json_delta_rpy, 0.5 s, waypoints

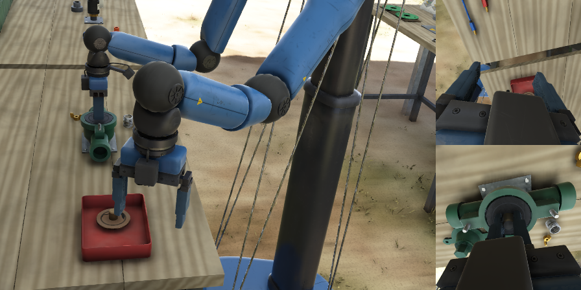R 506 -261 100, 0 0 -100, -26 -97 0, 19. L 627 458 269, 3 1 -100, 78 -62 1, 94. Camera 910 1146 810, -44 -76 -48, -89 45 9

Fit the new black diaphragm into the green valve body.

{"right": {"position": {"x": 0.3, "y": 0.1, "z": -1.4}, "grip": 0.46}, "left": {"position": {"x": 0.5, "y": 0.0, "z": -0.3}}}
